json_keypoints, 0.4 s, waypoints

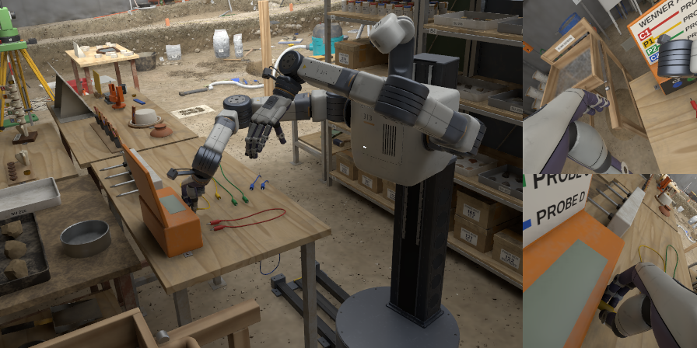R 595 -370 852, 7 -2 -100, -15 -99 0, 8, tips 14 36 124, 23 58 124, 6 58 125, -10 43 56, -22 42 51. L 491 -95 1108, 0 0 -100, -100 0 0, 96, tips 15 12 123, 21 -106 124, 4 -106 125, -13 -107 122, -28 -104 102. Base. Camera 1257 889 1600, -55 -73 -42, -78 63 -7
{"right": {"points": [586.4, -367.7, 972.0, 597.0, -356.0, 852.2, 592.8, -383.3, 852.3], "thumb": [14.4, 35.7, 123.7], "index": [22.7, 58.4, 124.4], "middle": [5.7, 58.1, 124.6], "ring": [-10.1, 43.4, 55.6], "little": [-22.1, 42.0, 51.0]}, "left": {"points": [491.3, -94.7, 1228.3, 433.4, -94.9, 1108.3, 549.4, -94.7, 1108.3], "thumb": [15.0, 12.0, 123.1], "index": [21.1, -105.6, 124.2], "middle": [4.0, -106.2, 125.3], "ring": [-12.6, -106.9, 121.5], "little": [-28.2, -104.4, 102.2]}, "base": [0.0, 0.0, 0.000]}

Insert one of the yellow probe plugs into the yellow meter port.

{"right": {"points": [599.9, -367.2, 971.8, 611.7, -359.7, 852.2, 607.6, -379.3, 852.2], "thumb": [17.0, 61.7, 112.7], "index": [20.9, 45.5, 119.0], "middle": [5.0, 45.3, 118.6], "ring": [-10.4, 42.8, 55.7], "little": [-21.3, 41.1, 51.0]}, "left": {"points": [490.9, -94.7, 1228.4, 432.9, -94.9, 1108.4, 548.9, -94.7, 1108.4]}, "base": [0.1, 0.2, -0.001]}
